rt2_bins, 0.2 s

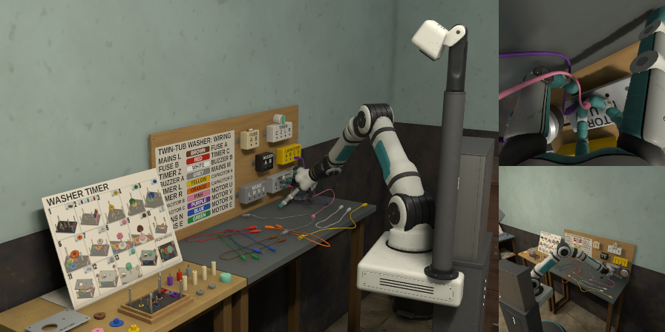R 658 -499 51, 80 -22 -55, 57 2 82, 25, tips 0 -22 133, 112 -36 130, 11 17 132, -11 17 132, -113 -37 129. Base. Camera -268 1811 721, 42 -88 -22, -90 -43 0

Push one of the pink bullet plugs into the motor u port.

0 126 128 126 128 128 128 171 128 125 128 128 128 128 132 134 128 124 133 128 128 128 128 128 128 128
